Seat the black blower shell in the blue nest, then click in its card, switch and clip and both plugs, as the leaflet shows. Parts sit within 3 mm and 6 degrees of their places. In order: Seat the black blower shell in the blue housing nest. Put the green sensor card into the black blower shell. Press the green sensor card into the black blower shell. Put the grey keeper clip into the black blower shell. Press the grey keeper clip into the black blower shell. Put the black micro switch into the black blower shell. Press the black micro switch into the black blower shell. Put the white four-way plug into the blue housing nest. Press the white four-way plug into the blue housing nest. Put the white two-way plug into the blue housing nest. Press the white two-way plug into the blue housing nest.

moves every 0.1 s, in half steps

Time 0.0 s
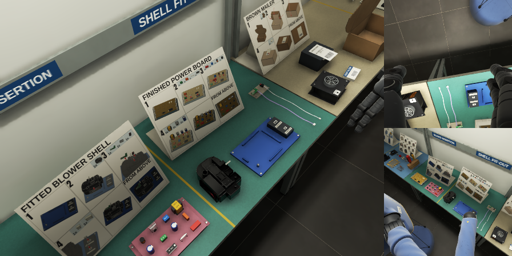C551 R637689411500600500413500451152t500408677i515590678m485590678e728563366

R499496497
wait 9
B499500504
B495499513
B491498526
B486498539
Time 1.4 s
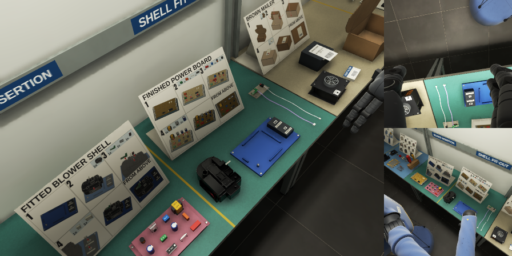C551 R633689412500600500414500449152t500408677i515590678m485590678e724563370

B482497551
B479496561
B476495569
B474494574
B473494577
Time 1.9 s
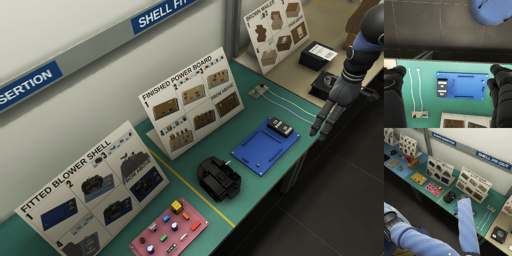C551 R602689408500600500427500432152t500408677i515590678m485590678e697563388

B472494578
B473495576
B475495571
B478495565
B481496555
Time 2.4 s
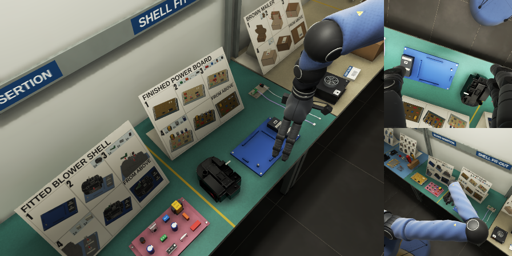C551 R561689393500600500450500413152t500408677i515590678m485590678e662563401

B485497544
B489498531
B493499518
hold
hold
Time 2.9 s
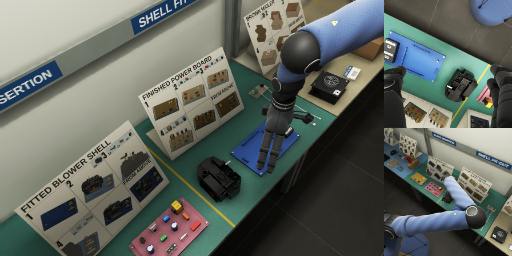C551 R549689385500600500459500409152t500408677i515590678m485590678e648563403

R501498497
hold
hold
hold
E494499
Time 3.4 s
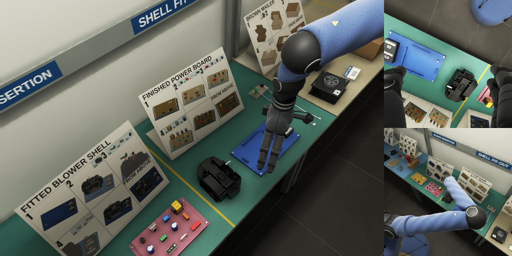C551 R549689385499600500459500409152t500408677i515590678m485590678e649563403

E472494
E439487
E406480
E381475
E372474
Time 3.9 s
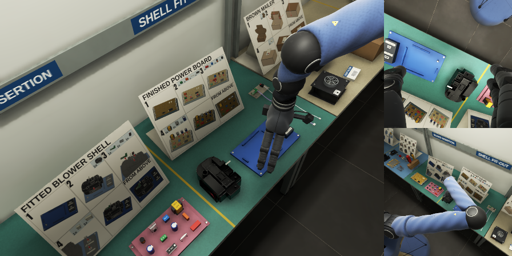C551 R549689386499600500459500409152t500408677i515590678m485590678e649563403

E381475
E405480
E441488
hold
hold
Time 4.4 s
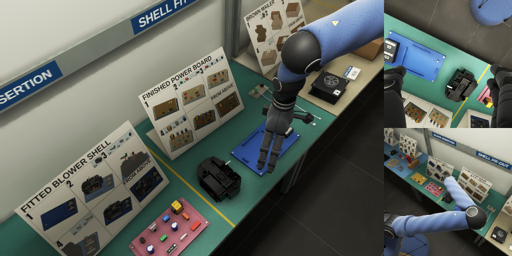C551 R549689386499600500459500409152t500408677i515590678m485590678e649563403

hold
hold
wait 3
R501504496e503514503
R501518496e503528503
R500534498e503542503
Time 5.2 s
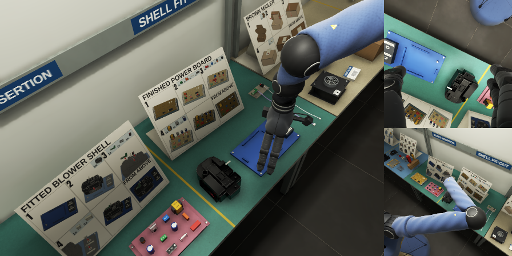C551 R549692385499600500459500409152t500408677i515590678m485590678e649565403

R500546498e501550502
R500550498e501554504
R501544496e503552503
R501542496e503550503
R503536497e506548501
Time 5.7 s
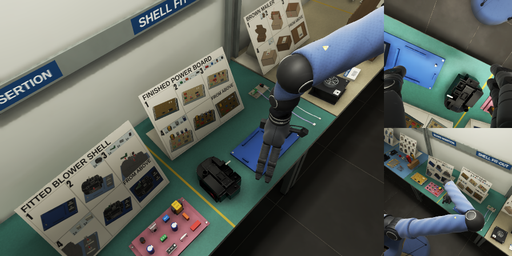C551 R549704385499600500459500409152t500408677i515590678m485590678e648577404

R502536499e504548501
R500540498e503550503
R500540498e501548502
R500536498e503546503
R501532496e504544501
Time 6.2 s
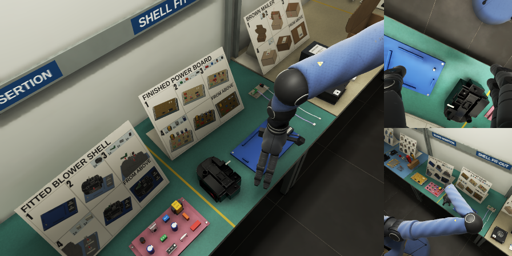C551 R549716386499600500459500409152t500408677i515590678m485590678e648588404

R501526496e506544500
R501516496e506534500
hold
hold
hold
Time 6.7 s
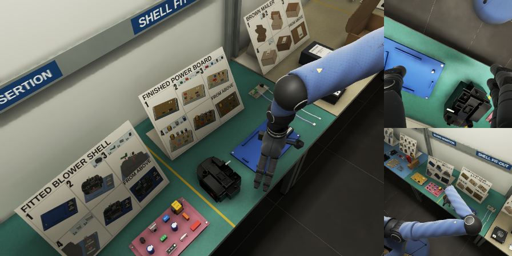C551 R549719385499600500459500409152t500408677i515590678m485590678e649593403

R500498498
hold
R488496497500504500500t500505500i500495500m500495500
R467492494500510500500
R440488491500516500500t500504500i500496500m500496500
R420486490500522500500t500504500i500496500m500496500
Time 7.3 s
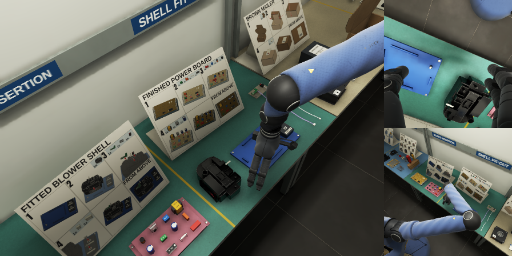C551 R544718385500600500455500411150t500413677i515585678m485585678e640588402

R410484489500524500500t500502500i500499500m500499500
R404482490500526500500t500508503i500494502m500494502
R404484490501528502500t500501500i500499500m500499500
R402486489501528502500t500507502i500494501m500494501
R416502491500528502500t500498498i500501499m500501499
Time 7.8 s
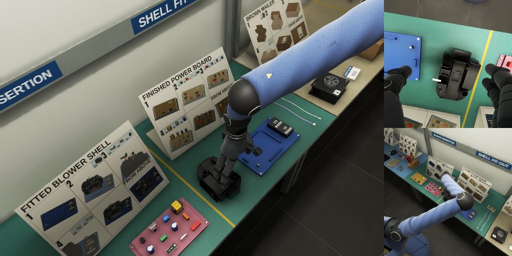C551 R517715382501600500433501426139t500419678i515580679m485580679e613579398

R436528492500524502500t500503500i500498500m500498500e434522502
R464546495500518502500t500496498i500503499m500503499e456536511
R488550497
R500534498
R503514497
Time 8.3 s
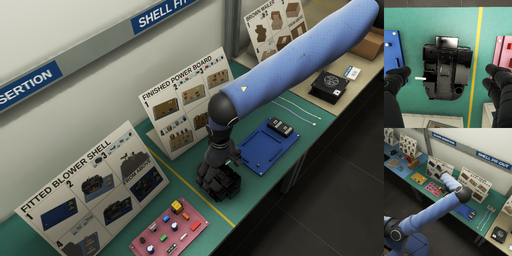C551 R507725381501600500424500435142t500417677i515581679m485581679e601584398

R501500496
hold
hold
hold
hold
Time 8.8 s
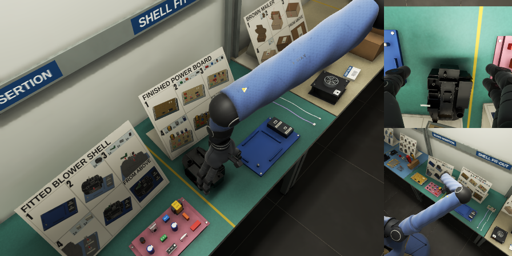C551 R507726381500600500424500435142t500417677i515581679m485581679e601584398

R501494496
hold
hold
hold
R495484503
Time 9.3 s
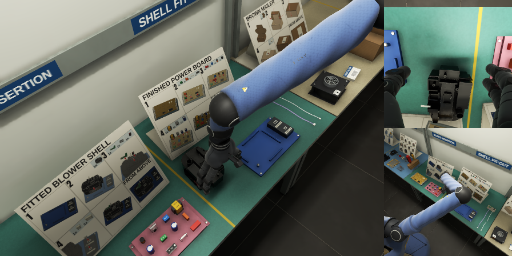C551 R507725381500600500424500435143t500417677i515581679m485581679e601584398

R487470511
R468474529500502500500
R452488543
R444496552
R448500549502502500500
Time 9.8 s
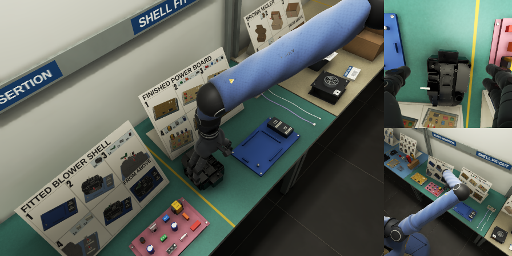C551 R498722390500600499423500436143t500417677i515581679m485581679e595582396

R465510532
R484520514
R497514503
hold
hold
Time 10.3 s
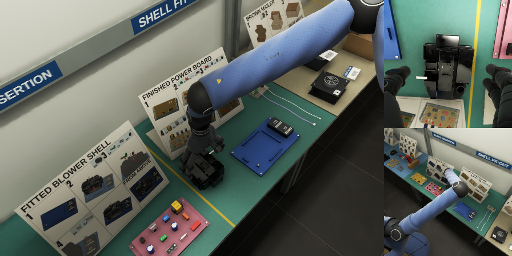C551 R493725395500600500423500436143t500417677i515581679m485581679e590584396

hold
R500498498
hold
R500508498t500511500i500493500m500493500
R499524498t500514500i500489500m500489500
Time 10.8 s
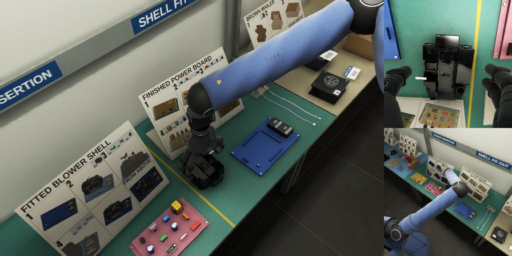C551 R492726395500600500423500436139t500419677i515580679m485580679e589585396

R499540498t500512500i500489500m500489500
R500548498t500506500i500490500m500490500
R503546497t500503500i500489500m500489500
R501534496t500503500i500489500m500489500
R501518496t500503500i500501500m500502500
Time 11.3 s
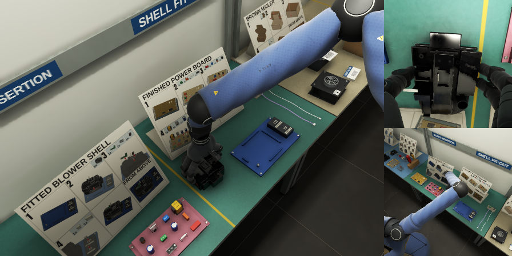C551 R492737394500600500423499436113t500430676i515565678m485565678e585590397

R504512499t500502501i500498500m500498500
Rt500503501i500496500m500496500
Rt500505501i500491500m500490500
Rt500507501i500490501m500490501
Rt500509501i500490501m500490501
Rt500510501i500490501m500490501
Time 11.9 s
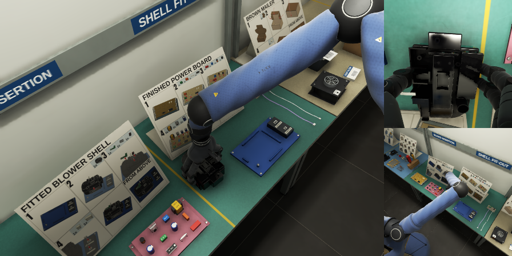C551 R492739395500600500423500436113t500430677i515565678m485565678e585591398

Rt500511501i500490501m500489501
Rt500512501i500489501
Rt500513501i500488501m500488501
hold
Rt500515501i500487501m500487501
hold
Rt500516501i500486501m500486501
Rt500517500i500485500m500485500
R502482499t500518500i500484500m500484500
R502458499e511490499
R502430499500488500500t500520501i500484501m500484501e518476494
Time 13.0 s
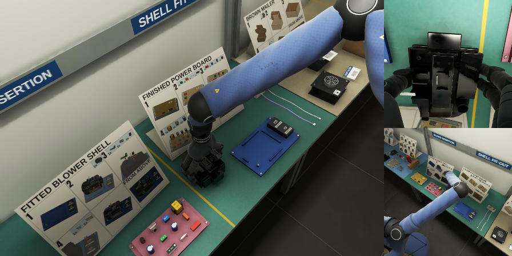C551 R493734395500600500423500436112t500430676i515564678m485564678e587590397

R504414499500470500500t500522501i500483501m500483501
R521420505500454500500
R547448518500444498500t500523500i500482500m500482500
R571480530500438498500t500524500i500481500m500481500
R583498538498436500500
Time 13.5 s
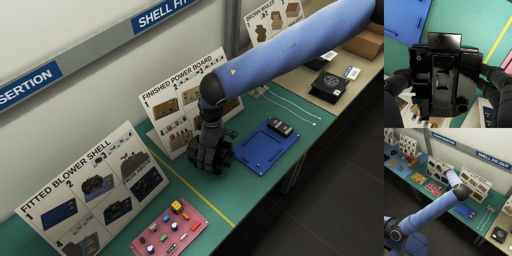C551 R504721400500600500462500408111t500431676i515564678m485564678e598579395

R589502541498436500500t500526500i500480500m500480500
R591502540500436500500
R588500537502436499500t500528500i500478500m500478500
R588502535502436499500
R588502537500436498500
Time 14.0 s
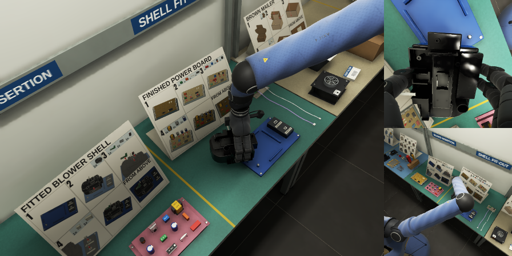C551 R525722410500600500514500401111t500431677i515564678m485564678e618577397

R591502540500436498500
R589502539500438500500
R586502536500440500500
R575500531500450498500
R560500524502466499500
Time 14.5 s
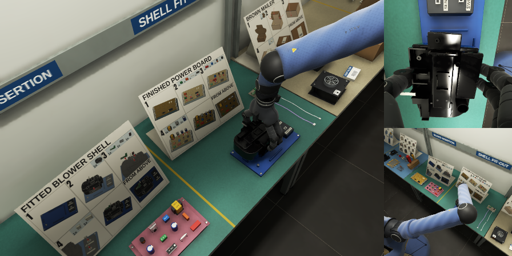C551 R549724422500600500566500425111t500431677i515564678m485564678e636576396

R539498516502482499500
hold
R504496499
hold
R501496496500500500500
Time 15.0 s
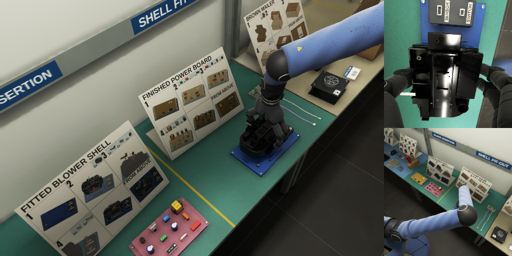C551 R552725424501600501570500429111t500431677i515564678m485564678e640576396

R503504497
R509520498498502501500
R513534499
R511536499
R504530499
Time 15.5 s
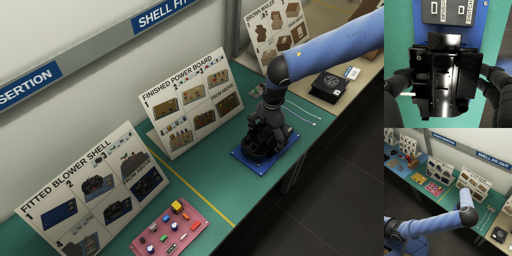C551 R554732424500600499570499428111t500431677i515564678m485564678e640580398

R499518498
R499512496
R501508496
R502506499
hold
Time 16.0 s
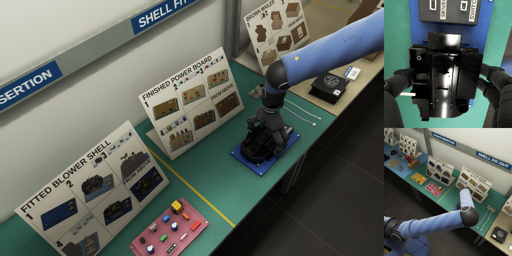C551 R554736424500600499570499428111t500431677i515564678m485564678e639583400

hold
R500500498t500522501i500483500m500483500
Rt500507501i500494501m500494501
Rt500499500i500501500m500501500
Rt500498500i500502500m500502500
Rt500497500i500503500m500503500
Rt500496500i500504500m500504500
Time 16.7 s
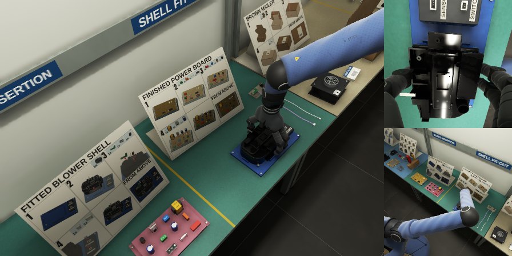C551 R554736424500600500570500428116t500428676i515566678m485567678e639583400

Rt500496500i500506500m500506500
Rt500498500
hold
Rt500501500
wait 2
R501492496
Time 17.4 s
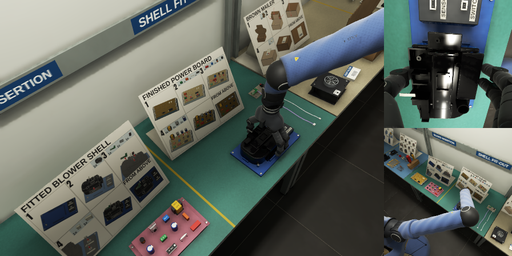C551 R554736424500600499570499428125t500426676i515572678m485572678e639583400

R501470496
R500446498
R500432498
R501436496
R500458498
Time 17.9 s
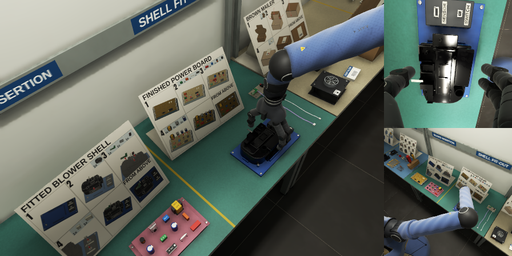C551 R554724424500600500570500428125t500426676i515572678m485573678e643577396

R500484498
hold
hold
R513492516t500505500i500496500m500497500
R524488535t500513500i500488500m500489500
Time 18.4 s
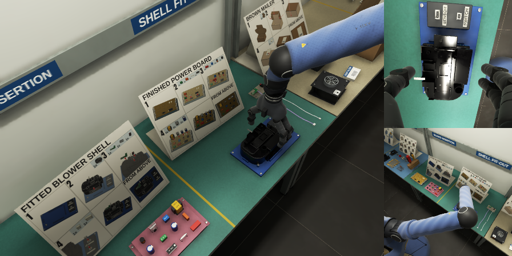C551 R554723424500600499570499428124t500426676i515572678m485573678e643576395

R532488545i500488500m500489500
R533490548t500508500i500488500m500489500
R531490549t500504500i500488500m500489500
R528490551t500503500i500488500m500488500
R528492551t500506500i500488498m500488500
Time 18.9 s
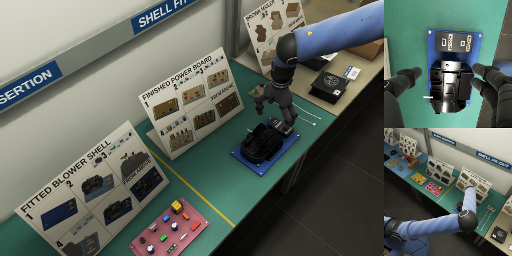C551 R563720439500600499570499428092t500439677i515553678m485555678e648576395

R528492553t500508500i500488491m500488494
R526494552t500509500i500488486m500488488
R525496554t500509499i500488485m500487483
R524496553t500511491i500489490m500489487
R524496553t500512487i500489496m500490494
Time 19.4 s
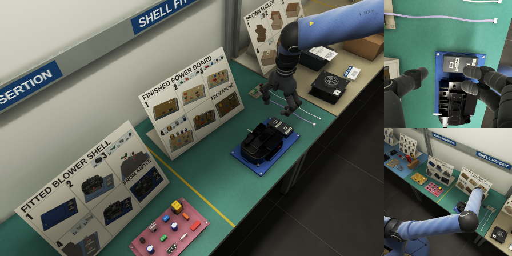C551 R569720454500600499570499428058t500453674i515533661m485534662e648578396

R524496553t500512484i500491498m500490498
R522496553t500511490i500487500m500488500
R517498554t500508495i500495500m500489500
R513500555502500500500t500506499i500495500m500495500
R504502557t500505500i500496500m500496500
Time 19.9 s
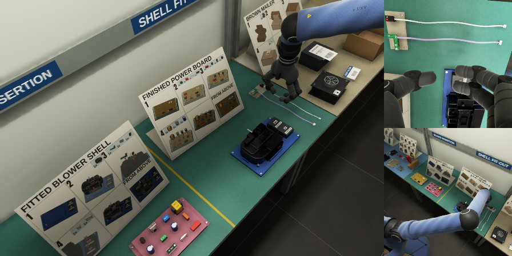C551 R574720469500600499570499428028t500469659i515521660m485519660e644580398

R494506556t500505500
R483508551t500507500
R474510547t500506500
R468512544t500506500
R464514543t500505500
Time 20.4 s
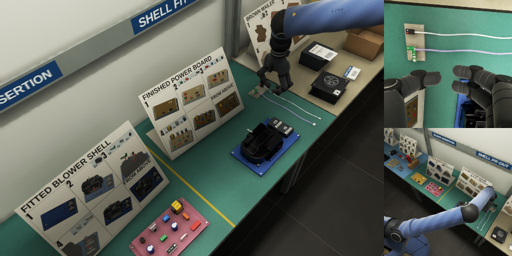C551 R569723483500600499570499428017t500478659i515517660m485517660e631586402

R465514541t500501499i500499499m500498499
R465512541t500502500i500500499m500500499
R463512540t500501500
R463514540i500501500m500501500
R468522537
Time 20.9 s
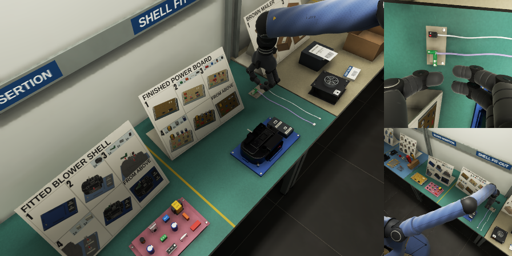C551 R558728495501600499570499428013t500481659i515517659m485517660e614594405

R474530530
R485538517
R495540505
R502524499
R501504496
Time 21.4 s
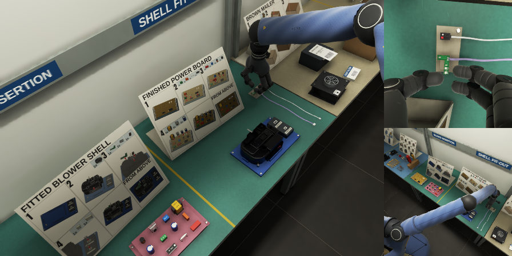C551 R555738500501600499570499428014t500481659i515517660m485517660e607602407

hold
hold
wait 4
R501496496
hold
hold
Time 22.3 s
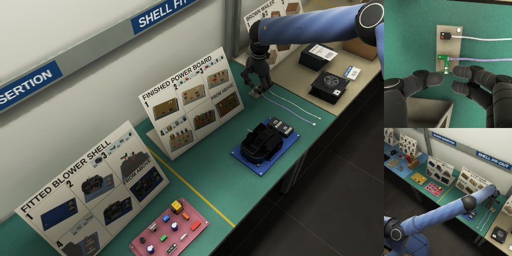C551 R554738499500600500570500428014t500481659i515517660m485517660e608602407

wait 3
R501494496
hold
R501494496
hold
hold
R498500500
R496504501
hold
R501500496
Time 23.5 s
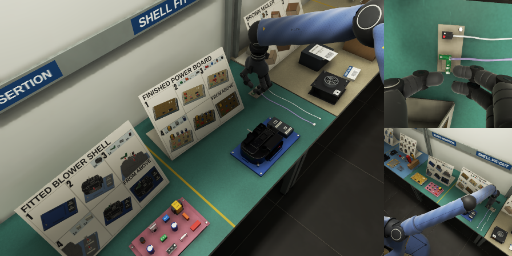C551 R554739500500600499570500428014t500481659i515517660m485517660e607603407

hold
hold
R500508498
R500522498502500500500
R501528496
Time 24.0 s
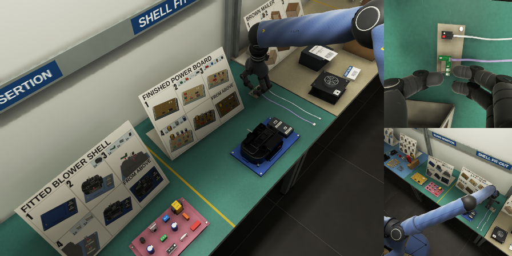C551 R554742500500600500570500428014t500481659i515517660m485517660e606604408

R501522496
R501516496
R501510496
hold
R500498498
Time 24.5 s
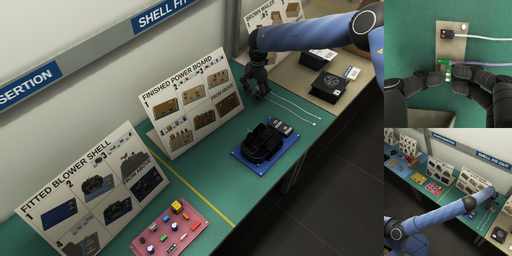C551 R554747500500600500570500428013t500481658i515517660m485517660e606607409

hold
hold
Rt500504500i500496500m500496500
hold
Rt500504500i500496500m500495500
Rt500504500i500496500m500495500
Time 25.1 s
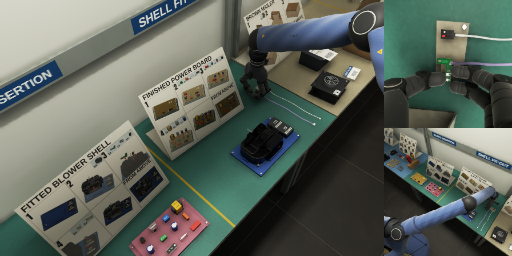C551 R553747500500600500570500428005t500486658i515513660m485513660e606607409

Ri500496500m500496500
Rt500499500i500501500m500500499
Rt500501499i500499499m500499499
Rt500503498i500498498m500497498
Rt500503498
Rt500504498i500496499m500496498
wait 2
R501492496
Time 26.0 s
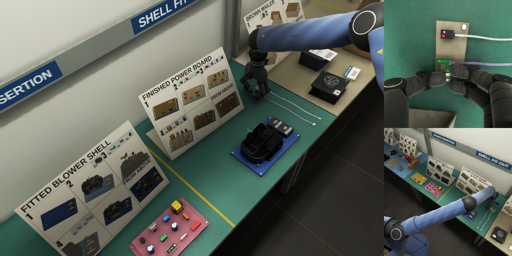C551 R554747500500600500570500428004t500486658i515512660m485512660e606607409

R501484496
R503466495
R509448488
R524446469e542480498
R539456450e565476498
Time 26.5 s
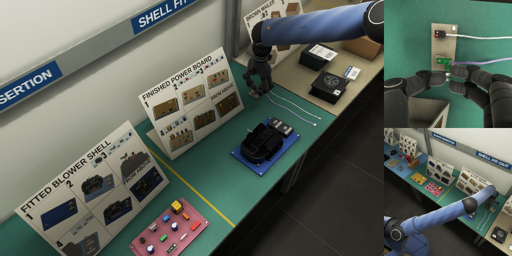C551 R557737496499600501570501428004t500486658i515512660m485512660e613601407

R550466442
R551466439
R549468438
R549470436e550462482
R552472435e532446473
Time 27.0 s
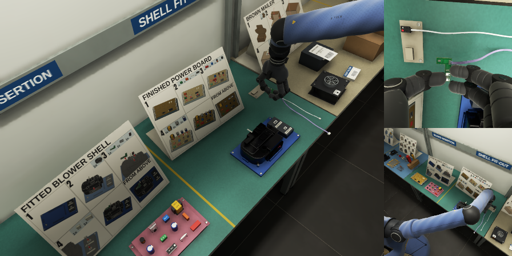C551 R570730480499600501570501428004t500486658i515512660m485512660e634590404

R552470433e529440468
R553472429e544454472
R552474425e556466475
R548476415e560472474
R534474407e553472472
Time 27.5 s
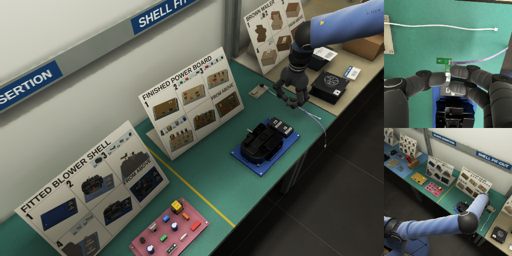C551 R583724461499600501570502428004t500486658i515512660m485512660e650575394

R500478403498500500500e530478479
R468484405e505486489
R447490410e486494498
R438494412e478498505
R435496415e473502508
